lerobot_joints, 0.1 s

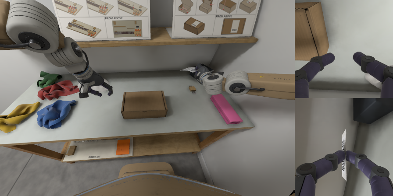R joints 92 50 -112 105 -10 -61 -77, 620 -335 964, 93 -16 -32, -35 -15 -93, 0, tips 0 -5 145, 0 7 147. L joints 122 28 -110 106 -69 11 79, 446 189 962, 24 -9 -97, 1 100 -9, 28, tips 0 22 146, 0 -22 147. Torso joints 446. Base. Head -3 49. Camera 105 -5 1312, 65 -3 -76, -5 -100 0
{"right_j1.pos": 92.4, "right_j2.pos": 49.5, "right_j3.pos": -111.6, "right_j4.pos": 104.5, "right_j5.pos": -9.5, "right_j6.pos": -61.2, "right_j7.pos": -77.2, "right_grip.pos": 0, "right_thumb_x.pos": 0.0, "right_thumb_y.pos": -5.3, "right_thumb_z.pos": 145.2, "right_index_x.pos": 0.0, "right_index_y.pos": 7.1, "right_index_z.pos": 146.8, "left_j1.pos": 121.7, "left_j2.pos": 27.6, "left_j3.pos": -110.1, "left_j4.pos": 106.0, "left_j5.pos": -69.0, "left_j6.pos": 10.7, "left_j7.pos": 79.1, "left_grip.pos": 22, "left_thumb_x.pos": 0.0, "left_thumb_y.pos": 22.4, "left_thumb_z.pos": 145.7, "left_index_x.pos": 0.0, "left_index_y.pos": -21.9, "left_index_z.pos": 146.9, "t1.pos": 446.0, "forward.pos": 0.0, "left.pos": 0.0, "turn_left.pos": 0.0, "pan.pos": -2.9, "tilt.pos": 48.8}

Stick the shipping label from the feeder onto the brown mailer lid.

{"right_j1.pos": 87.0, "right_j2.pos": 43.5, "right_j3.pos": -101.7, "right_j4.pos": 106.9, "right_j5.pos": -21.3, "right_j6.pos": -70.6, "right_j7.pos": -70.9, "right_grip.pos": 0, "right_thumb_x.pos": 0.0, "right_thumb_y.pos": -0.2, "right_thumb_z.pos": 142.9, "right_index_x.pos": 0.0, "right_index_y.pos": -3.0, "right_index_z.pos": 142.6, "left_j1.pos": 121.7, "left_j2.pos": 27.6, "left_j3.pos": -110.1, "left_j4.pos": 106.0, "left_j5.pos": -69.0, "left_j6.pos": 10.7, "left_j7.pos": 79.1, "left_grip.pos": 22, "left_thumb_x.pos": 0.0, "left_thumb_y.pos": 22.7, "left_thumb_z.pos": 145.7, "left_index_x.pos": 0.0, "left_index_y.pos": -21.8, "left_index_z.pos": 147.0, "t1.pos": 445.9, "forward.pos": 0.1, "left.pos": 0.0, "turn_left.pos": 0.0, "pan.pos": -2.9, "tilt.pos": 48.8}
